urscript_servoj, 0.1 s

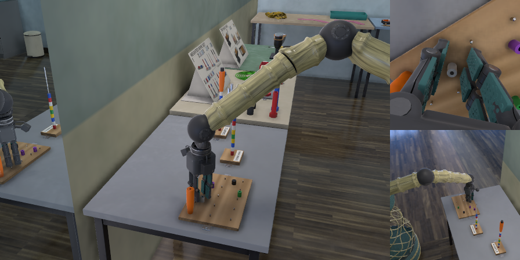R joints 112 1 40 74 -47 -56 79, 853 83 28, 0 0 -100, -50 -86 0, 28. Torso joints 548. Camera 319 961 744, 48 -76 -43, -84 -54 1
servoj([1.9547, 0.0142, 0.7043, 1.2840, -0.8247, -0.9689, 1.3741])
rq_move(190)
set_torso([0.548])

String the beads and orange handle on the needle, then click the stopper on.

servoj([1.9540, 0.0142, 0.7043, 1.2832, -0.8245, -0.9691, 1.3734])
rq_move(254)
